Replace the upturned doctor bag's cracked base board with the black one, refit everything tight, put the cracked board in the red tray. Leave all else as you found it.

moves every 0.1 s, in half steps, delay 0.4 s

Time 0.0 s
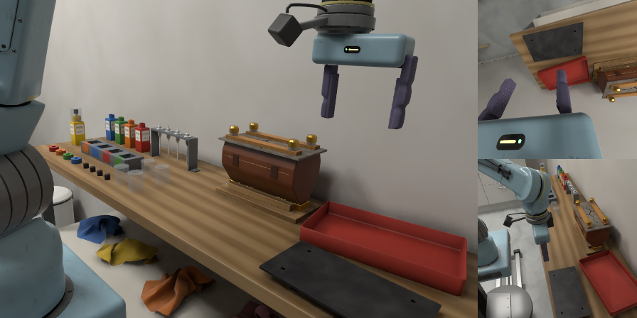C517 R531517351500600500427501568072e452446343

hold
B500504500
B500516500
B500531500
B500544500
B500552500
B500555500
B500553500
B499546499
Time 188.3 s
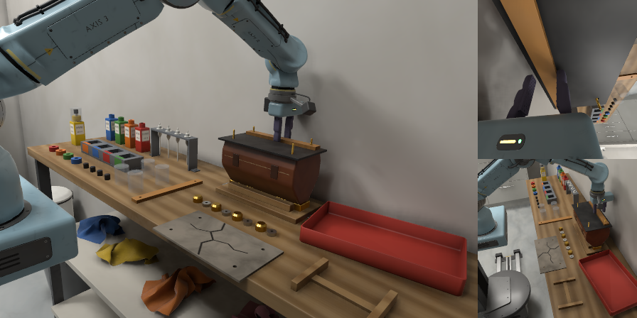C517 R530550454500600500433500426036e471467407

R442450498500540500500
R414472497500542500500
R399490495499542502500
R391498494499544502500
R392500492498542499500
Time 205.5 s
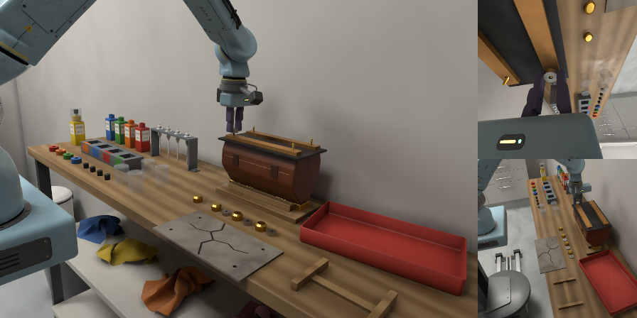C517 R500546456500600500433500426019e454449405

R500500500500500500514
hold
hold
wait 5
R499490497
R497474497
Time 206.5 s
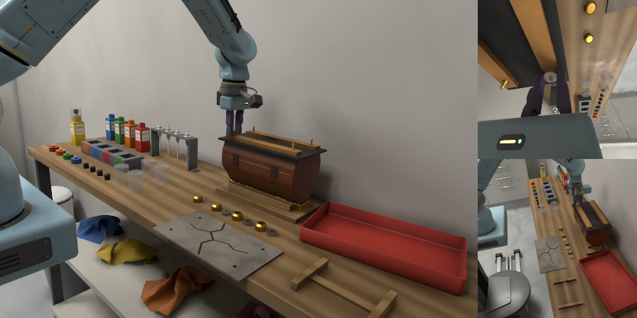C517 R500547456500600500433500426023e455450406

R491456492
R480444485
R462452472
R440476458
R426504450
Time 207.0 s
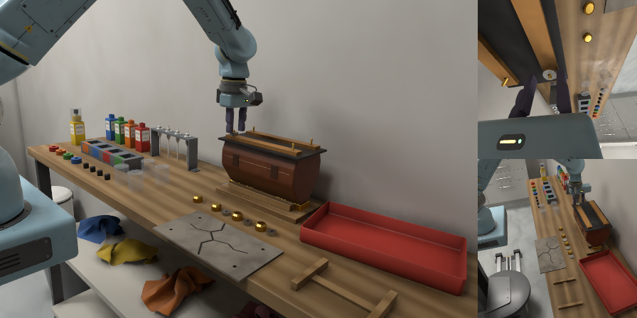C517 R500545455500600500433500426034e454448405

R426530450
R443558460
R464582473
R482596486
R495600496
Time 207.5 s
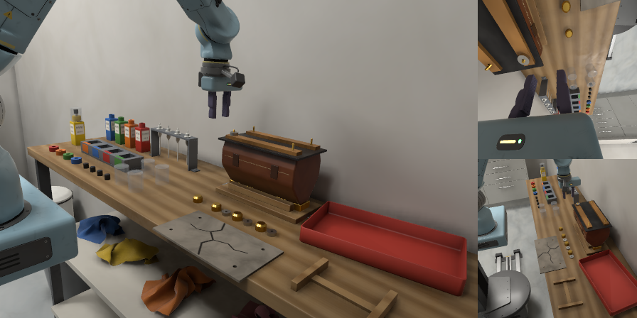C517 R487536447500600500433500426034e442438397

R498602499
R499600502
R500582500
R500562500
R500536500
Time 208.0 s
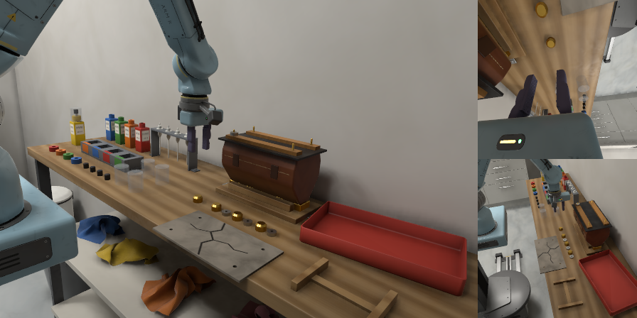C517 R478558440500600500433500426034e447442401

R500514500
hold
hold
hold
R500520500
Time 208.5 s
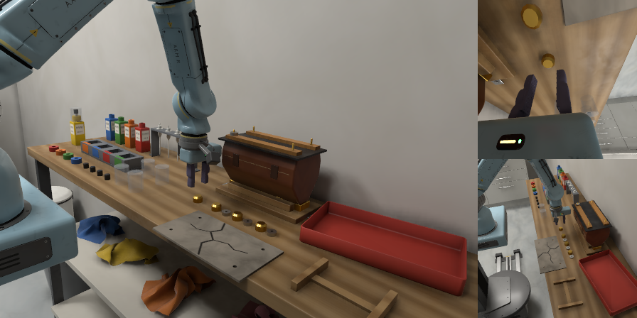C517 R478578441500600500433500426034e456453411

R500538500
R503548503
R505542504
R503526503
R500508500
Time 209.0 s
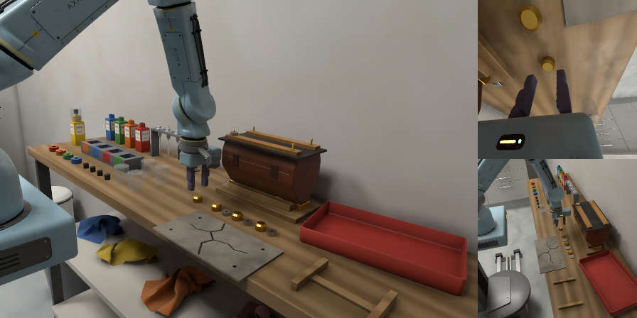C517 R478581440500600500433500426034e457455412

hold
hold
R500500500500500500466
hold
hold
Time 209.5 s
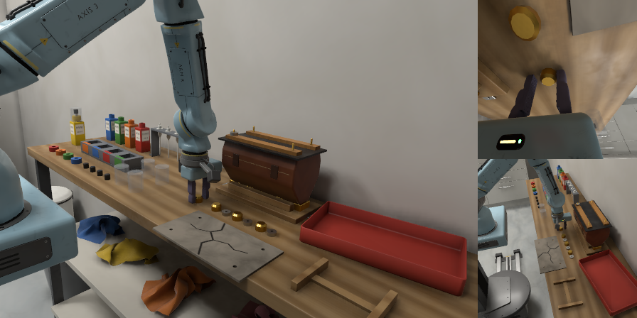C517 R478588441500600500433500426034e461461417

hold
hold
hold
hold
R500494500
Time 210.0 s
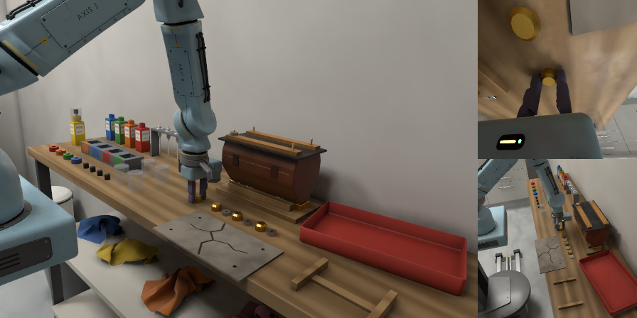C517 R478588441500600500433500426024e461461416

R500484500
R501458498500486500500
R503432499500472500500e476454459
R503408497500462500500
R503396497500456500500
R503392497500454500500
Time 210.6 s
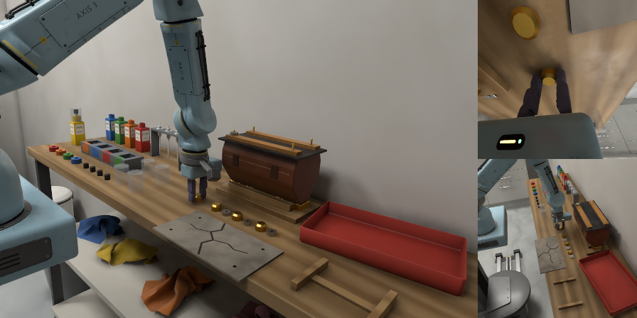C517 R478587441500600500433500426024e460460416

R505392498500452500500
R510392502500450500500
R520396509499448502500
R542412525499444502500
R565432541500442500500
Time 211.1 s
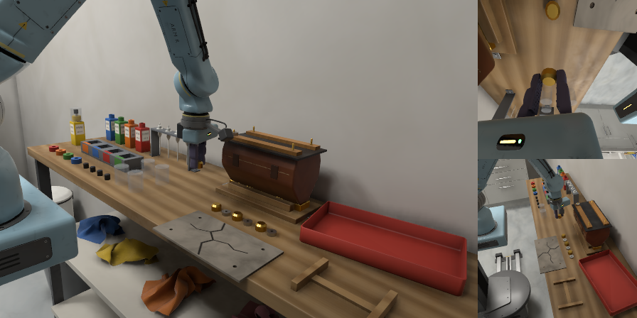C517 R479562440500600500463500407024e451445400

R580464552500446500500
R582490553500452500500
R567508542500462500500
R541514527500474500500
R518510514500486500500
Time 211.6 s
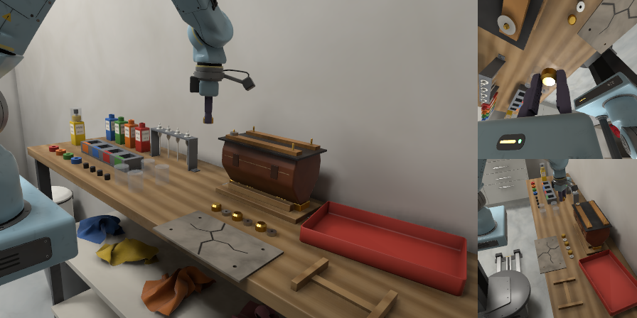C517 R488537445500600500513500401024e448440390

hold
R500500500
hold
hold
hold
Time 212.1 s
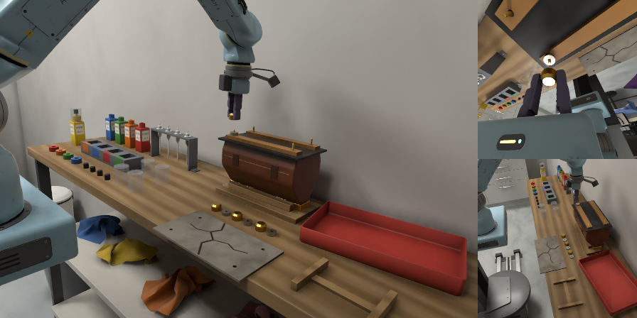C517 R503537455500600500542500409024e459450395

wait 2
R500520500
R502538501
R502538501
R500526500
R498514499501504498500
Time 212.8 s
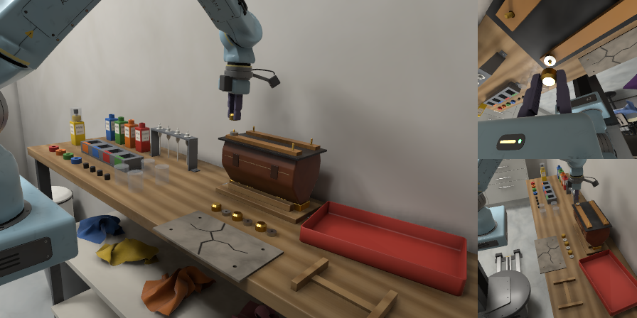C517 R503537455500600500542500409024e459450395

R498506499500516500500
R495502498500550500500
R492502499500586500500
R489502500500604500500
R490502502500608500500
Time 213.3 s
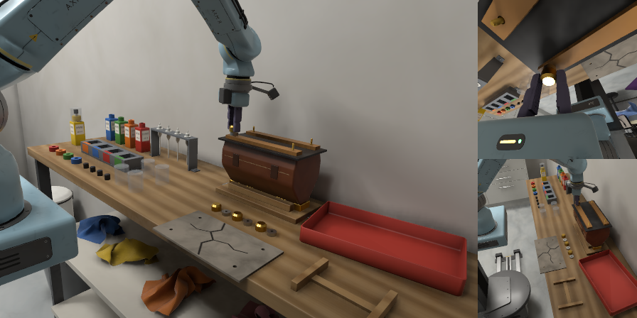C517 R503545455500600500541500409024e462453397

R491502505500608500500
R491502505500610500500
R494504508499612502500
R496504509499612502500
R498504510497612501500
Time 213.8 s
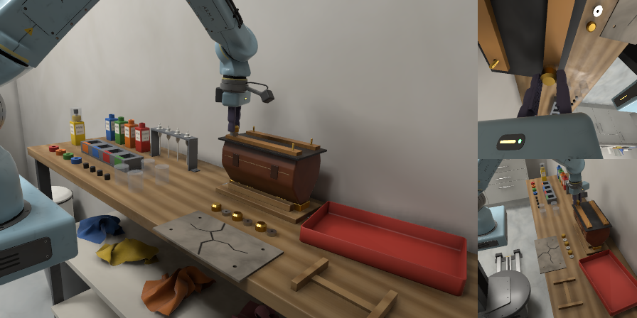C517 R500545455500600500458500409024e457450401

R500504509497612501500
R502504510499614502500
R505504509499616502500
R508504508499616502500
R508504506499618502500
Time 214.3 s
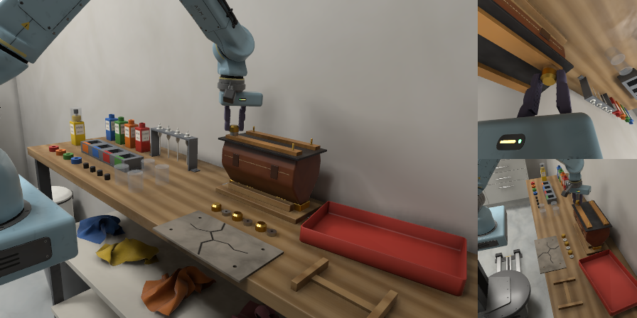C517 R499545458500600500400500491024e450448409

R511504505499616502500
R513504501499618502500
R512504499499618502500
R512504497499618502500
R511504494499618502500
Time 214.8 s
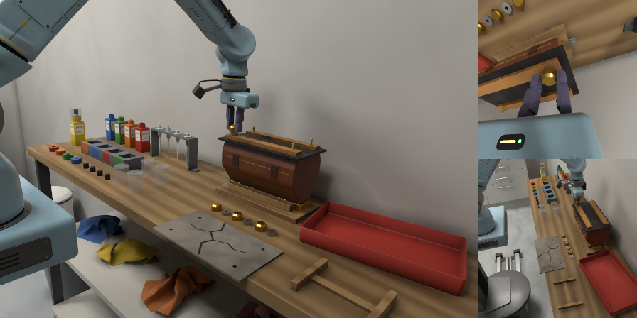C517 R500545460501600501446500584024e445449418

R510504491499618502500
R508506491499616502500
R506506487498616504500
R504506486498616504500
R501506487499618502500
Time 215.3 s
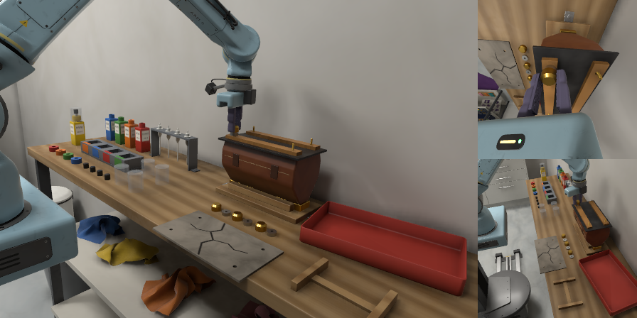C517 R503545460501600500543499591024e440452427

R499506487497618501500
R497506488499616502500
R494506489499618502500
R493506490499618502500e470534548
R490506493497618501500
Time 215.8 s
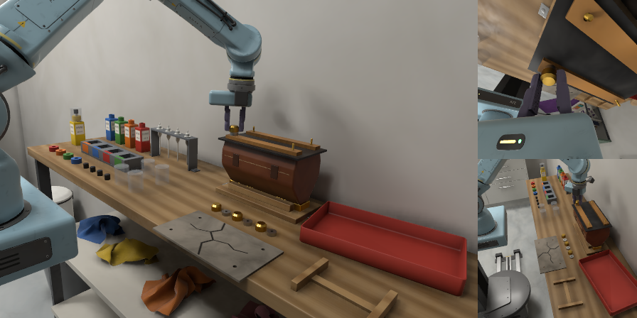C517 R505545457500600500600500491024e435456436

R489506495497616501500
R490506498499600502500
R496506498499554502500
R500506500498516499500
R503506499498502499500
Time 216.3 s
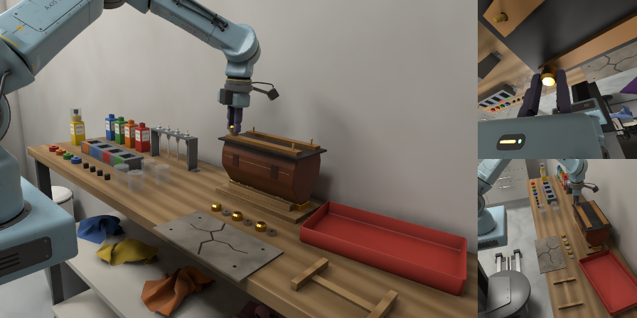C517 R503545455500600500547500412024e427463447

hold
R503506499499498502510
R503504497499492502509
R506504496500472500500
R510500498501430498500
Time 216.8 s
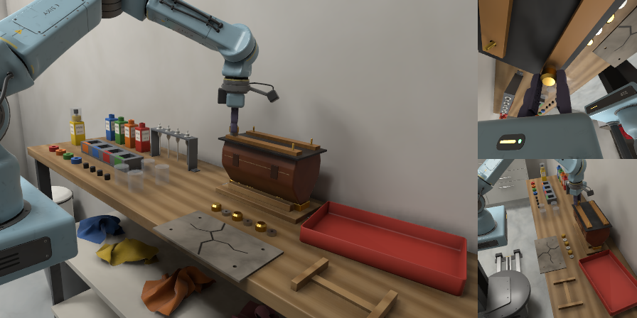C517 R501544454500600500503500400024e424467452

R513500501501398498500
R513498506500384500500
R510498511500382500500
R509500515501382498500
R506500516501382498500
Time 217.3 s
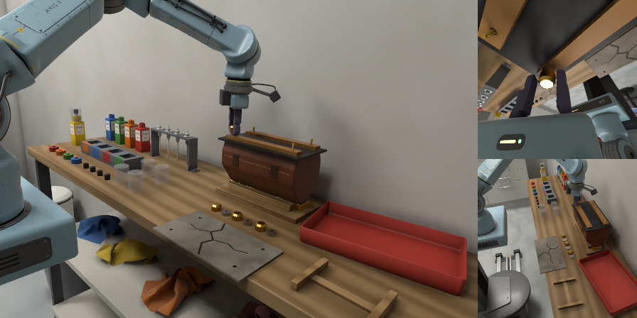C517 R503545454500600500538500407033e426465449

R501498513500384500500
R498498514500384500500
R495500515500382500500
R492500514502382501500
R489500510502382501500
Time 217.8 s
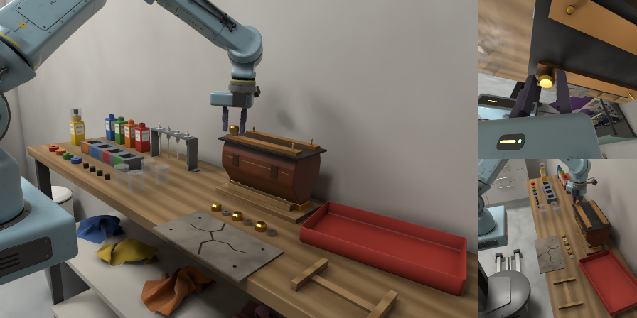C517 R506545457501600500600499493033e434458439

R488498508500384500500
R487500505501384498500
R484500502501384498500
R484500497500384500500
R485500495500384500500
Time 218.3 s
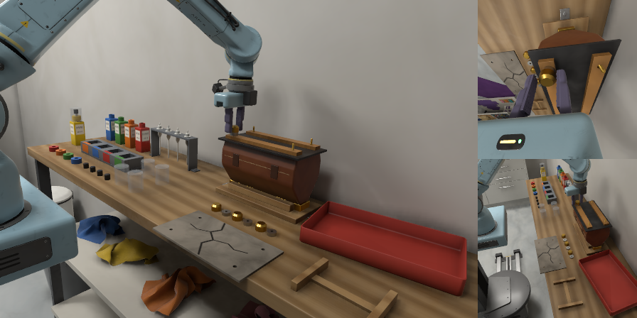C517 R504545460500600500560500580033e440453430

R488500493500384500500
R489500491501384498500
R490500487500384500500
R494498484500382500500
R498500484502386501500
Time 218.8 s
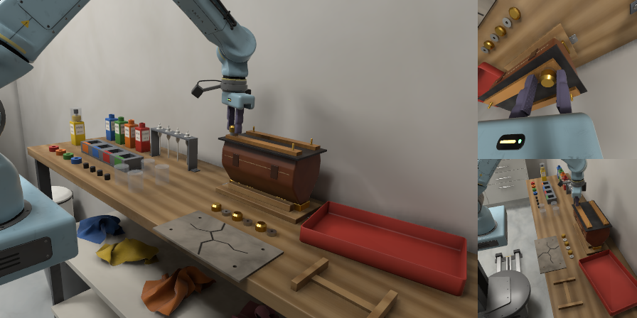C517 R500545460500600500445500584033e444449421

R499502487502390501500
R504500486500390500500
R506500487501388498500
R509500489500390500500
R511500490500392500500
